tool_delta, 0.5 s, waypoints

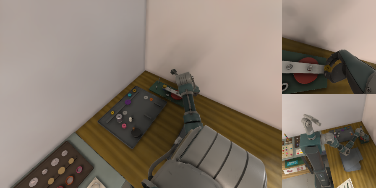R 300 625 546, -1 100 1, 87 0 48, 19, tips 16 30 124, 24 64 125, 6 65 125, -10 42 56, -22 42 51. Base. Head -46 48. Camera 683, 0 75 67, 100 0 0

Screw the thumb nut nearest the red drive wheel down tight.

R501499500499500567502t500499500i500501500m500502500r500499500l501499501 B500500500
